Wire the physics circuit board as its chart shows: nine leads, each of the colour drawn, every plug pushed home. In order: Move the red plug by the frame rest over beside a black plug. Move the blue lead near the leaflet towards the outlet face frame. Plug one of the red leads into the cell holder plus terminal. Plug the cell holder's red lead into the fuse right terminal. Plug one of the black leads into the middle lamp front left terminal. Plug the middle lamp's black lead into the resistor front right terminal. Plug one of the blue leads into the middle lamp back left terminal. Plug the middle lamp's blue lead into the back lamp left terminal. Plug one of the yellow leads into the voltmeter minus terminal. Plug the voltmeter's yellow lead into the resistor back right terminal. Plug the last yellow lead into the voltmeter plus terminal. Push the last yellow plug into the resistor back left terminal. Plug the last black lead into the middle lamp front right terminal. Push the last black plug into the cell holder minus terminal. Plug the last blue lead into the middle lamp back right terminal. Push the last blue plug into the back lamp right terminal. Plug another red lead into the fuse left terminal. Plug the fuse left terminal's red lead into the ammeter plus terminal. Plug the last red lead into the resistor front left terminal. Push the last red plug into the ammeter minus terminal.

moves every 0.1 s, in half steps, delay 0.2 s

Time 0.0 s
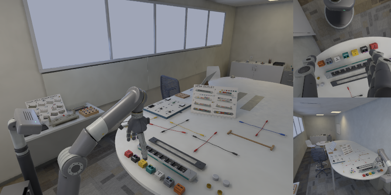C520 R484642449500600500463500593152t500408676i530590678m500590678r470590678e416627403

hold
Ri500503499r500503499
Ri500513494r500513494
Ri500521490r500521490
Ri500528482r500528482
Ri500521485r500521485
Ri500512490r500512490
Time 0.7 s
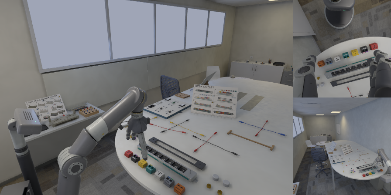C520 R484642449500600500463500593152t500408676i530606671m500590678r470606671e416627403

hold
Ri500508494r500508494
Ri500507494r500507494
R500498500i500505496r500505496
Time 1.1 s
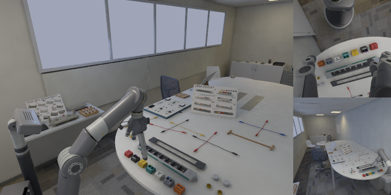C520 R484642449500600500463500593152t500407676i530618663m500590678r470618663e416627403

R500494500i500503497r500503497e500494500
R500488500e500486500
R500480500e500478500
R500474500i500504497r500504497e500472500
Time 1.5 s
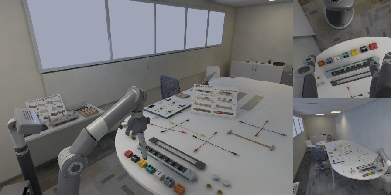C520 R484641449500600500463500593152t500407676i530623659m500590678r470623659e416627403

R500468500e500468500
R500462500i500503497r500503497e500464500
R500456500i500501499r500501499e502460500
R500450498e500458500
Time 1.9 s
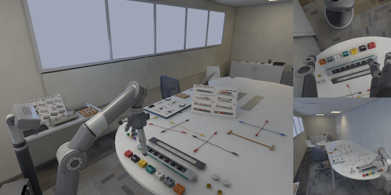C520 R484634449500600500463500593152t500407676i530624657m500590678r470624657e416621403

R500446498e498458500
R500450500e498458500
R500454500e500458500
R502454500e500458500
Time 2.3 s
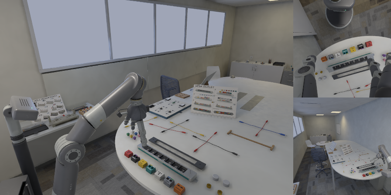C520 R484623449501600501463500593152t500407676i530625657m500590678r470625657e416611403

R500456500e500458500
R500454500e500458500
R502454500e500458500
R500454500e500458500
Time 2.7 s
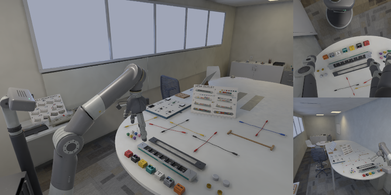C520 R484613449501600500463500593152t500407676i530625657m500590678r470625657e416601403

R500454500e500458500
R500454500e500458500
R500454500e500458500
R500454500e500458500
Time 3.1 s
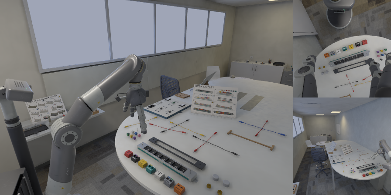C520 R484603449501600501463500593152t500407676i530625657m500590678r470625657e416591403

R500452500e500458500
R500456500e500458500
R500456500e500458500
R502454500e500458500
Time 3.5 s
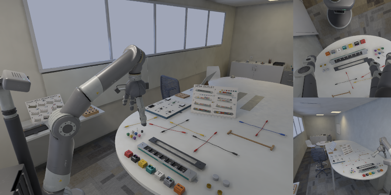C520 R484593449501600501463500593152t500407676i530625657m500590678r470625657e416581403

R500452500e500458498
R500452500e500458498
R500452500e500458500
R500454500e500458500
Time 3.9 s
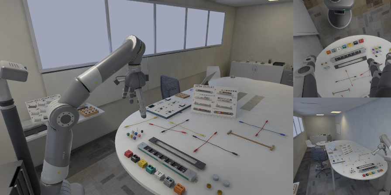C520 R484584449501600501463500593152t500407676i530625657m500590678r470625657e416571403

R500456500e500458500
R500456498e500458500
R502456498e500458500
R500454500e500458500
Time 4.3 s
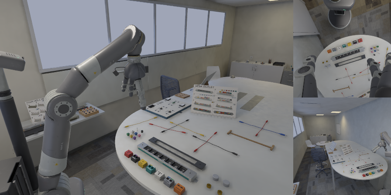C520 R484573449501600501463500593152t500407676i530625657m500590678r470625657e416561403

R500452502e500458500
R500454500e500458500
R500456500e500458500
R500454500e500458498
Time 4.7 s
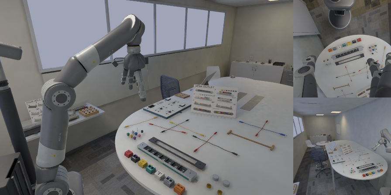C520 R484563449501600501463500593152t500407676i530625657m500590678r470625657e416551403

R500454500e500458498
R500454500e500458500
R500454500e500458500
R502458500e500458500
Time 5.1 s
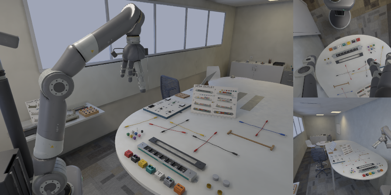C520 R484553449501600501463500593152t500407676i530625657m500590678r470625657e416541403

R502464498e502458500
R500470500e498462498
R500478500e498472498
R498484500e500484500
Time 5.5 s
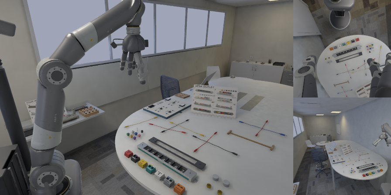C520 R484545449500600500463500593152t500407676i530625657m500590678r470625657e417532403

R500490500e500492500
R500496500
hold
hold
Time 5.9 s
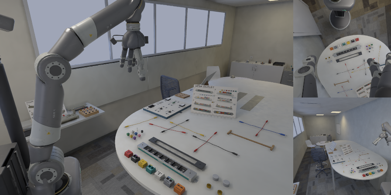C520 R484542449500600500463500593152t500407676i530625657m500590678r470625657e416527403

hold
B503500496
B509500487
B517500475
R508502499 B525499463
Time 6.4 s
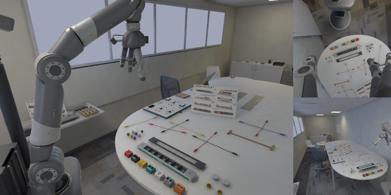C520 R485541449500600500464500593152t500407676i530625657m500590678r470625657e417527403

B532499453
B538498446
R502500498 B543498437
B547497431
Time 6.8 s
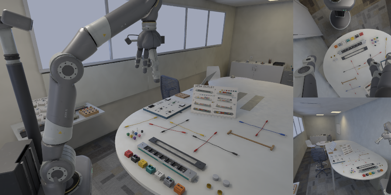C520 R504542439500600500475500597152t500407676i530625657m500590678r470625657e428527403

B549497427
B551496426
B552496425
B550496429
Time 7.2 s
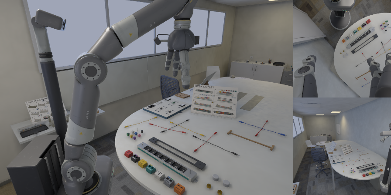C520 R534542417500600500497500600152t500407676i530625657m500590678r470625657e450527398

B547497432
B544497438
B540498444
B533498452
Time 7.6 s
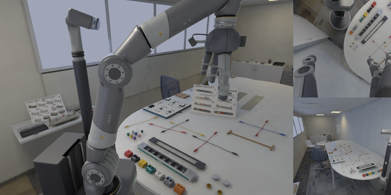C520 R558542389500600500520500598152t500407676i530625657m500590678r470625657e473527389

B526498461
B519499473
B512499485
R497498506 B506499495
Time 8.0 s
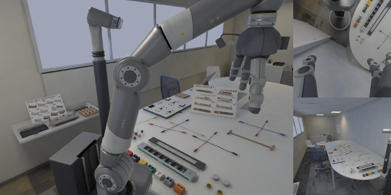C520 R570542368500600500533500594152t500407676i530625657m500590678r470625657e487527379

B511499508
B525500522
R508502499 B539501536
B549501544
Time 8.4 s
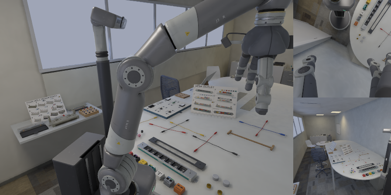C520 R573541367501600500533500594152t500407676i530625657m500590678r470625657e492527377

B553502546
B552502547
B545502541
B533501531
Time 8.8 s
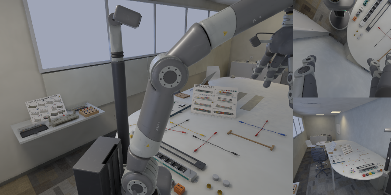C520 R598542376500600500521500598152t500407676i530625657m500590678r470625657e512527375

B518501517
R490496499
hold
hold
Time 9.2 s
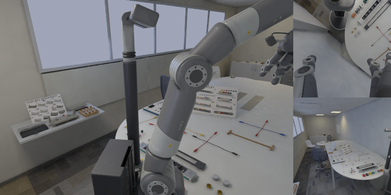C520 R610542383499600500513500599152t500407676i530625657m500590678r470625657e527527376

hold
hold
hold
hold
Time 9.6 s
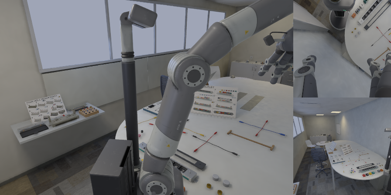C520 R609542383500600500513500599152t500407676i530625657m500590678r470625657e527527376

hold
hold
B501500501
B508500509
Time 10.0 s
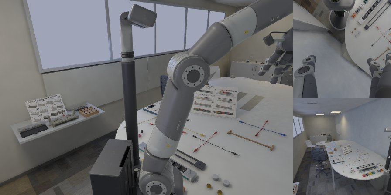C520 R609541383500600500514500599152t500407676i530625657m500590678r470625657e527527376

B520500523
B534501538
R512504503 B546502551
B553503559
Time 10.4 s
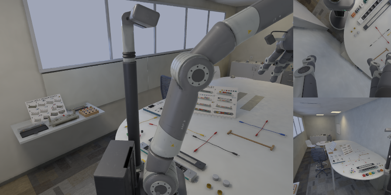C520 R613541388501600500509500600152t500407676i530625657m500590678r470625657e531527377

B556503562
B556503562
B552503558
B544502549
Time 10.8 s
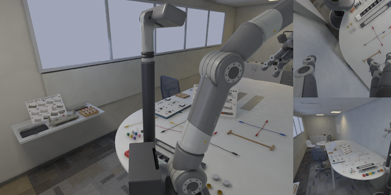C520 R634541410500600500490500600152t500407676i530625657m500590678r470625657e553527383

B533501536
B520501521
B508500509
R495496493 B504500511
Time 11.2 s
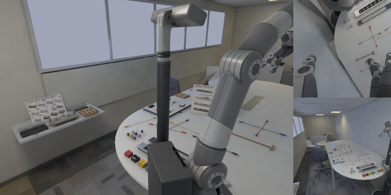C520 R646542428500600500477500597152t500407676i530625657m500590678r470625657e572527392

B507500524
R502500504 B512501538
B517501550
B520501559
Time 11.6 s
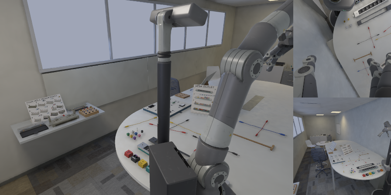C520 R646541434500600500471500596152t500407676i530625657m500590678r470625657e574527394

R498500500 B522502565
B524502570
B525502570
B524502568
